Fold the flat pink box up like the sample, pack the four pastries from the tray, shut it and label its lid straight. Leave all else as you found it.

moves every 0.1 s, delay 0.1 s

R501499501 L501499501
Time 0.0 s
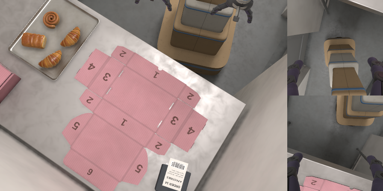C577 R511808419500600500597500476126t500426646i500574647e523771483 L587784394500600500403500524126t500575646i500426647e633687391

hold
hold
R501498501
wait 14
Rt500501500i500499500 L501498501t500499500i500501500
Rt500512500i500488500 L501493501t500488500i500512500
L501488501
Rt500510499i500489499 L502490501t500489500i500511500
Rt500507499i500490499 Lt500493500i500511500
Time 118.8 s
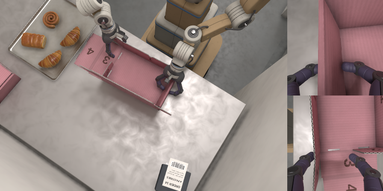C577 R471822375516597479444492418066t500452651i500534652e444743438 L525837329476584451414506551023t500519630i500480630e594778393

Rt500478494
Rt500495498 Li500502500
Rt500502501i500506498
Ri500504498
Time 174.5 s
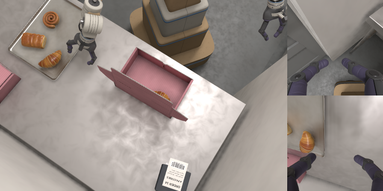C577 R425813362462591483580523444077t500453646i500546646e458777437 L636809384519584448406500466026t500522646i500479646e628779478

R444503503501522497500
R444503503501523497500
R444503504501523497500
R455502503500518497500
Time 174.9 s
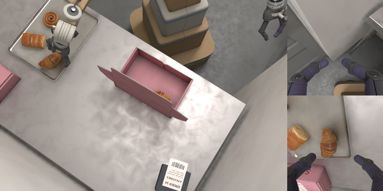C577 R401815364464593497558520421077t500453646i500546646e450771427 L635809384519584448406500466026t500522646i500479646e628779478

R479500502
hold
R502498502500500501500
hold
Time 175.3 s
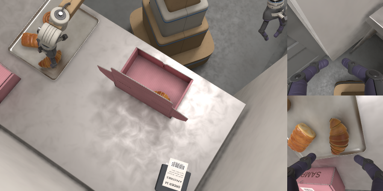C577 R396816364465594500552519417077t500453646i500546646e447769425 L636809384519584448406500466026t500522646i500479646e628779478

hold
R500515500503502498500
R500530500506504497500
R500534500
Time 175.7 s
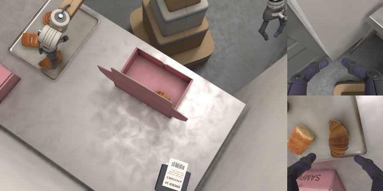C577 R396823364467594505550522416077t500453646i500546646e446767421 L636809384519584448406500466026t500522646i500479646e628779478

R500528501501501500500t500505500i500495500
R501521502
R501513502i500495500
R501506501t500502500i500495500
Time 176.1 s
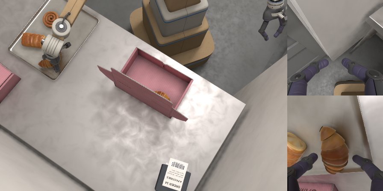C577 R395833364467594507549523416068t500458646i500542646e447766419 L636809384519584448406500466026t500522646i500479646e628779478

R501501501t500512498i500481497
Rt500505499i500493499
Rt500499500i500503501
Ri500509502
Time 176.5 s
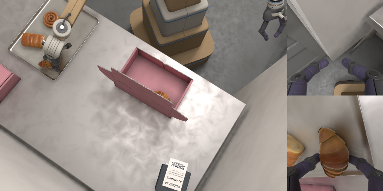C577 R395834364467594506549523416054t500463645i500533646e447766419 L636809384519584448406500466026t500522646i500479646e628779478

Ri500507501
Ri500503500
R502497501i500501500
hold
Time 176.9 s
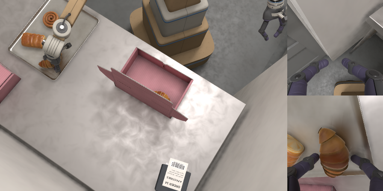C577 R396834364467594506549523416064t500460646i500540647e447766419 L636809384519584448406500466026t500522646i500479646e628779478

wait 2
Rt500505500i500495500
hold
Rt500505500i500495500
Rt500505500i500495500
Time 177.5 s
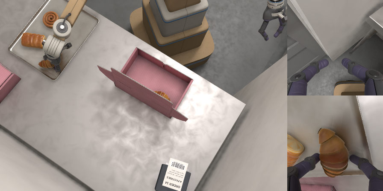C577 R396834364467594506549523416055t500464646i500536647e447766419 L636809384519584448406500466026t500522646i500479646e628779478

Rt500505500i500495500
Rt500505500i500495500
Rt500501499i500497499
Rt500503499i500494498
hold
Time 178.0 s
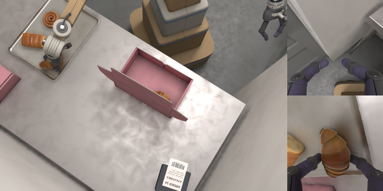C577 R396834364467594506549523416050t500467646i500533647e447766419 L636809384519584448406500466026t500522646i500479646e628779478

Rt500504499i500495499
Rt500504500
hold
hold
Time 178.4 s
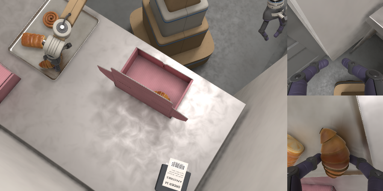C577 R396834364467594506549523416048t500468646i500532646e447766419 L636809384519584448406500466026t500522646i500479646e628779478

R501491502
R501482502
R501467502497500501500
R503455502495499503500
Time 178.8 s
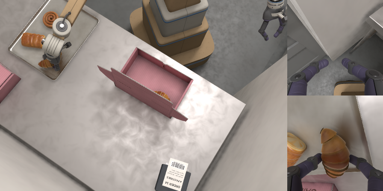C577 R396829364467594506549522416047t500468646i500532646e447767422 L635809384519584448406500466026t500522646i500479646e628779478

R511452503495495504500
R522458504496490504500
R537471505497482504500
R547485505499477505500
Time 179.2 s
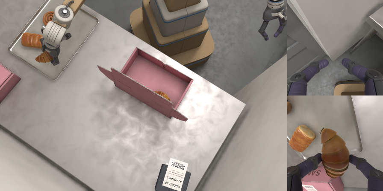C577 R402811364462592495557519420047t500468646i500532646e451773430 L636809384519584448406500466026t500522646i500479646e628779478

R552494505500475505500
R553498505500474504500
R554499506500473504500e516508529
R553499506501473504500e511505527
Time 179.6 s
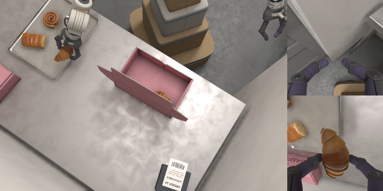C577 R424808366460589479581524446047t500469646i500532646e459778443 L636809384519584448406500466026t500522646i500479646e628779478

R553500505501473504500
R554500504500473504500
R554499502500472503500
R554499498501471503500t500504499i500495500
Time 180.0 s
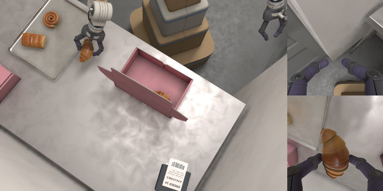C577 R446808367465587465593530481046t500469646i500532646e460778452 L636809384519584448406500466026t500522646i500479646e628779478

R550500490503470503500
R548500482504468503500
R547500476504468502500
R544499473504468502500
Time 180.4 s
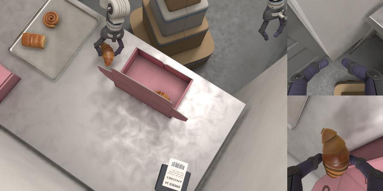C577 R467809361478587456590535525046t500469646i500531647e468780447 L636809384519584448406500466026t500522646i500479646e628779478

R543499472505468502500
R543499472505468502500
R542498472505468502500
R539498474504470502500
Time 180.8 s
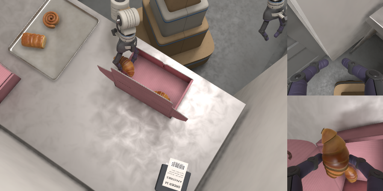C577 R486809349497590457568534565045t500469646i500531647e486780433 L636809384519584448406500466026t500522646i500479646e628779478

R525498484502481502500
R509498496501493501500
hold
hold
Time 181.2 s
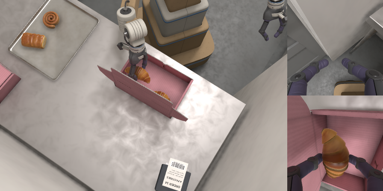C577 R495809343504592461550532580045t500469646i500531647e491779428 L636809384518584448406500466026t500522646i500479646e628779478

hold
hold
R499499500
hold
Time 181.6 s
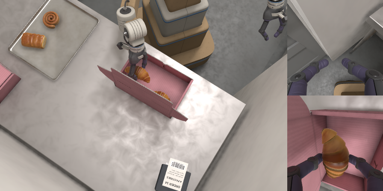C577 R495809343504592461551532580045t500470646i500531647e491779428 L636809384519584448406500466026t500522646i500479646e628779478

R499499501
hold
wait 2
R496514495504500497500
R493530489508500495500
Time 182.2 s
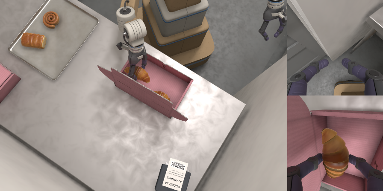C577 R495810343505592461551531580045t500470646i500531647e491778426 L636809384519584448406500466026t500522646i500479646e628779478

R493536489506500496500
R495536493
R497532499
R499526502500500500500
